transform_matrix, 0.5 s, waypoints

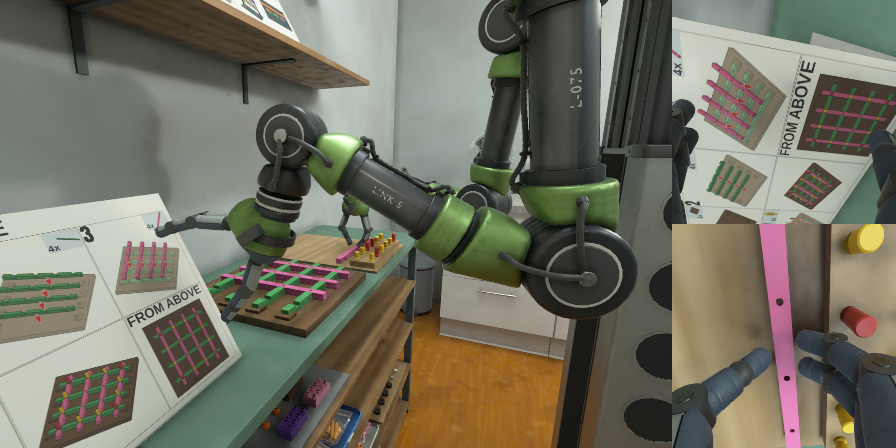R 496 -382 45, 0 0 -100, -100 -1 0, 19, tips 0 -18 146, 12 18 147, -12 18 147. L 471 301 167, 81 17 -56, -55 -12 -83, 126, tips 0 75 145, 12 -74 147, -12 -74 147. Base. Camera 101 659 336, 40 -89 -21, -91 -41 0
right matrix: 0.007 -1.000 0.000 0.496 -1.000 -0.007 0.003 -0.382 -0.003 0.000 -1.000 0.045; gripper: 0.019; thumb: 0.000 -0.018 0.146; index: 0.012 0.018 0.147; middle: -0.012 0.018 0.147
left matrix: 0.205 -0.551 0.809 0.471 -0.979 -0.116 0.169 0.301 0.001 -0.826 -0.564 0.167; gripper: 0.126; thumb: 0.000 0.075 0.145; index: 0.012 -0.074 0.147; middle: -0.012 -0.074 0.147
base: 0.000 0.000 0.000

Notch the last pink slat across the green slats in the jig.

right matrix: 0.003 -1.000 -0.001 0.496 -1.000 -0.003 0.003 -0.381 -0.003 0.001 -1.000 0.027; thumb: 0.000 -0.019 0.146
left matrix: 0.205 -0.552 0.808 0.471 -0.979 -0.117 0.169 0.302 0.001 -0.826 -0.564 0.167
